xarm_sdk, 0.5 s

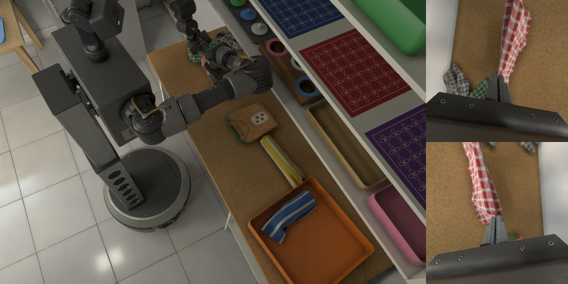R 529 -60 975, 41 16 -90, 91 -9 41, 2. L 546 107 975, 37 -25 -89, -91 9 -40, 2. Base. Camera -63 -752 2175, 27 35 -90, 82 -57 2
right.set_servo_cartesian([529.2, -60.0, 974.8, 155.7, -10.7, 89.2])
right.set_gripper_position(14)
left.set_servo_cartesian([545.7, 106.6, 974.5, -155.7, -11.3, -100.9])
left.set_gripper_position(15)
base.move(0.0, 0.0, 0.0)

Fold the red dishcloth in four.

right.set_servo_cartesian([516.6, -59.8, 944.9, 154.7, -10.6, 89.4])
right.set_gripper_position(0)
left.set_servo_cartesian([533.4, 107.5, 944.6, -155.0, -10.7, -100.9])
left.set_gripper_position(0)
